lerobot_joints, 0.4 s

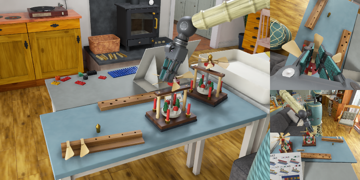R joints 165 41 6 111 -27 -50 -56, 668 -360 234, 16 33 -93, 91 -42 0, 17. Torso joints 475. Base. Camera 126 570 705, 55 -71 -45, -79 -62 1
{"j1.pos": 165.3, "j2.pos": 41.2, "j3.pos": 5.9, "j4.pos": 110.7, "j5.pos": -27.4, "j6.pos": -50.5, "j7.pos": -56.3, "grip.pos": 15, "t1.pos": 475.5, "forward.pos": 0.0, "left.pos": 0.0, "turn_left.pos": 0.0}

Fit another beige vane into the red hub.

{"j1.pos": 166.7, "j2.pos": 39.3, "j3.pos": 6.4, "j4.pos": 109.7, "j5.pos": -26.0, "j6.pos": -52.3, "j7.pos": -54.5, "grip.pos": 15, "t1.pos": 475.9, "forward.pos": 0.0, "left.pos": 0.0, "turn_left.pos": 0.0}
